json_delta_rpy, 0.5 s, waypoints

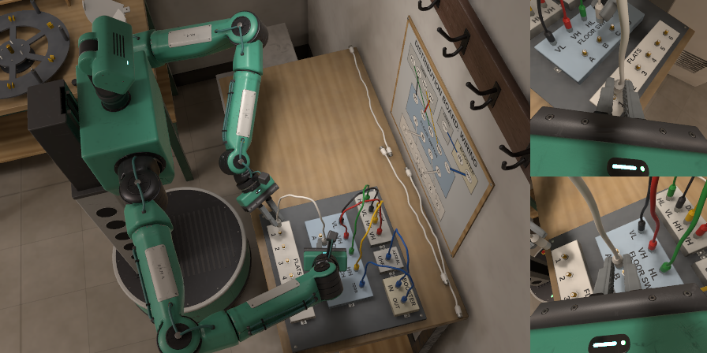R 512 -429 105, 19 73 -66, 97 -26 -1, 14. L 401 -326 109, 38 -65 -66, -87 -50 0, 14. Base. Camera 339 -1004 1542, 4 50 -87, 97 -22 -9

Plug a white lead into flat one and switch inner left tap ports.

{"right": {"position": {"x": -0.4, "y": -0.5, "z": -34.0}, "rotation": {"roll": -0.1, "pitch": -0.2, "yaw": 0.3}, "grip": 0.00}, "left": {"position": {"x": -0.8, "y": 0.4, "z": -34.3}, "rotation": {"roll": 0.1, "pitch": 0.0, "yaw": 0.1}, "grip": 0.00}, "base": {"forward": -0.1, "left": -0.3, "turn_left": 0.0}}
